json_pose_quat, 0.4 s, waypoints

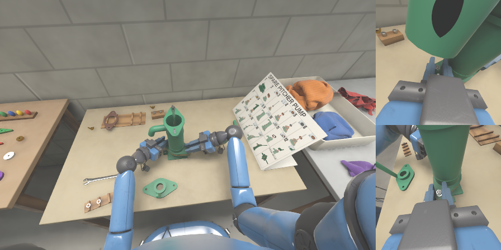R 480 -53 76, 5 88 -47, 100 -5 0, 19. L 538 57 74, 68 -64 -35, -68 -73 0, 19. Base. Camera 106 -9 716, 63 -7 -78, -11 -99 0
{"right": {"position": [0.480, -0.053, 0.076], "rotation": [0.354, -0.620, -0.591, -0.374], "gripper": 0.019}, "left": {"position": [0.538, 0.057, 0.074], "rotation": [0.211, 0.765, -0.301, 0.530], "gripper": 0.019}, "base": [0.000, 0.000, 0.000]}

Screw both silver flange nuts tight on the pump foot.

{"right": {"position": [0.480, -0.053, 0.075], "rotation": [0.375, -0.591, -0.622, -0.352], "gripper": 0.009}, "left": {"position": [0.538, 0.058, 0.074], "rotation": [0.185, 0.778, -0.258, 0.542], "gripper": 0.010}, "base": [0.000, -0.001, 0.000]}
